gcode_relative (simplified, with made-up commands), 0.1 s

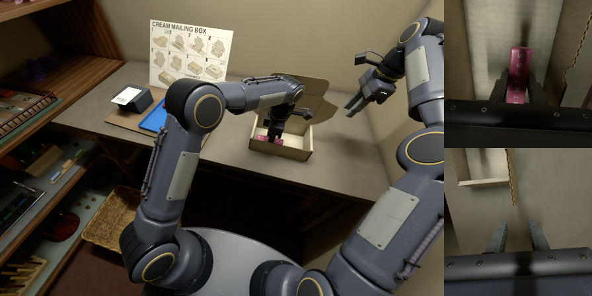R 605 -269 168, -1 19 -98, 100 -1 -1, 34. L 525 -43 30, 0 0 -100, -100 1 0, 29. Base. Head 16 52. Camera 46 20 546, 59 17 -79, 28 -96 0

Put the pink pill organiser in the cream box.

T2 G91 G1 X0.4 Y0.0 Z-2.0 A0.0 B0.0 C0.0 S24.3
